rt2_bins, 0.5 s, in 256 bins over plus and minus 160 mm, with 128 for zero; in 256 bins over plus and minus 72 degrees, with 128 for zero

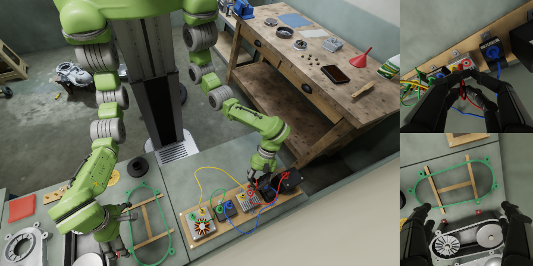R 611 -301 160, 7 5 -100, 97 -23 6, 126, tips 18 -74 147, 18 74 147, -18 74 147, -18 -74 147. L 648 210 122, 36 -23 -91, 53 85 0, 0, tips 18 13 146, 18 1 146, -18 -6 148, -18 5 148. Base. Camera 763 -110 830, -50 24 -83, 40 92 3

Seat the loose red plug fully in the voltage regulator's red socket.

0 128 128 128 128 128 128 0 128 128 128 128 128 128 128 128 128 128 128 128 128 128 128 128 128 128 255 128 109 112 128 150 100 128 151 99 128 106 99 128 128 128
